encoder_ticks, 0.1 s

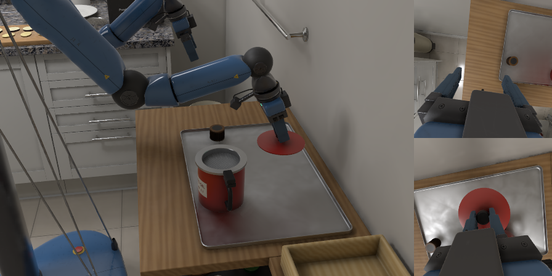R joints 16 31 76 2 -87 -4, 669 -372 162, 33 -6 -94, -19 -98 0, 29. L joints -15 21 110 0 -111 0, 570 85 249, 33 -9 -94, -26 -97 0, 94. Torso joints 761. Base. Camera 119 -1322 802, 29 81 -52, 94 -34 -1
2225,2401,2916,2066,1054,2001,29,1877,2289,3295,2048,788,2050,94,761,0,0,2048

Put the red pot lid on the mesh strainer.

2248,2333,3075,2078,962,1972,0,1877,2288,3297,2047,788,2049,94,761,0,0,2048
